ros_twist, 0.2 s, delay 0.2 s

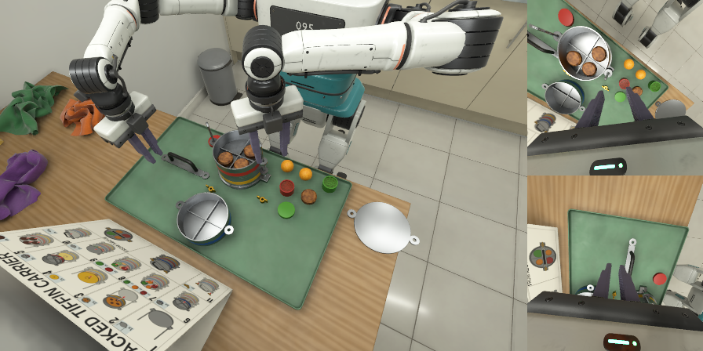R 579 -247 122, 0 0 -100, -100 0 0, 18. L 471 63 177, 0 0 -100, -71 71 0, 52. Base. Camera 782 253 679, -42 -30 -85, -47 88 -7

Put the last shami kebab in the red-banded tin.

right_twist: {linear: {x: 0.000, y: 0.000, z: 0.000}, angular: {x: 0.00, y: 0.00, z: 0.00}}
right_gripper: {position: 0.018}
left_twist: {linear: {x: -0.021, y: 0.180, z: -0.177}, angular: {x: 0.00, y: 0.00, z: 0.00}}
left_gripper: {position: 0.052}
cmd_vel: {linear: {x: 0.000, y: 0.000}, angular: {z: 0.00}}
